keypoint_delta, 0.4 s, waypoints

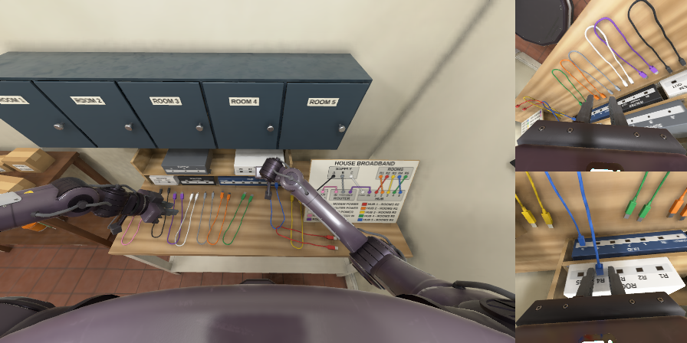R 48 615 461, 0 84 55, -100 0 1, 25. L -315 585 279, 33 89 32, -70 0 72, 28. Base. Head 0 52. Camera 769, 0 79 61, 100 0 0

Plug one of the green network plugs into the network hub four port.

R451495454522490506514490518 L501500500498500500498500500 B500500500 E502501
